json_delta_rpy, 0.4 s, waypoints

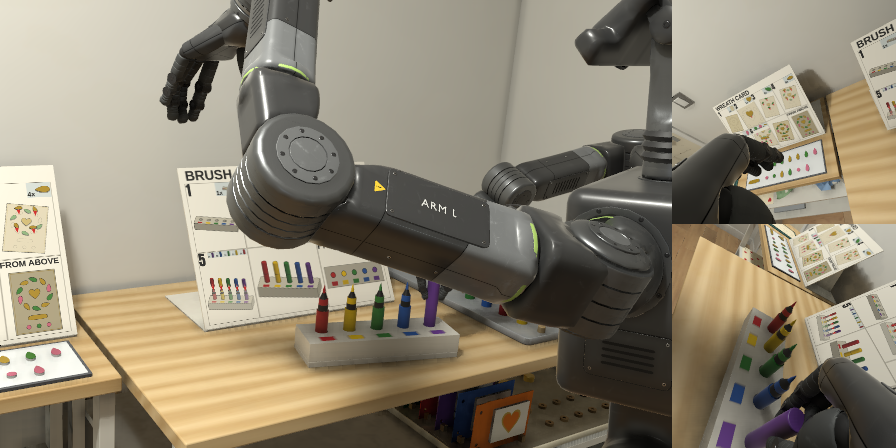R 402 -164 104, 3 2 -100, 77 63 4, 4, tips 15 34 124, 16 59 125, 7 45 62, -10 43 56, -22 42 51. L 498 282 418, 0 0 -100, -100 0 0, 96, tips 15 12 123, 21 -106 124, 4 -106 125, -13 -107 122, -28 -104 102. Base. Camera -176 999 543, 55 -80 -25, -81 -58 8

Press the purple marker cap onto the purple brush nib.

{"right": {"position": {"x": -0.3, "y": -1.4, "z": 3.9}, "rotation": {"roll": -0.3, "pitch": 0.4, "yaw": -0.1}, "grip": 0.05, "thumb": {"thumb_x": -0.3, "thumb_y": -1.3, "thumb_z": -0.6}, "index": {"index_x": -0.2, "index_y": 1.6, "index_z": 0.1}, "middle": {"middle_x": 0.0, "middle_y": -0.2, "middle_z": 0.6}, "ring": {"ring_x": -0.2, "ring_y": 0.3, "ring_z": -0.2}, "little": {"little_x": 0.5, "little_y": -0.1, "little_z": 0.0}}, "left": {"position": {"x": 1.3, "y": -0.4, "z": -0.3}, "rotation": {"roll": 0.0, "pitch": 0.1, "yaw": 0.0}}, "base": {"forward": 0.1, "left": 0.0, "turn_left": 0.0}}
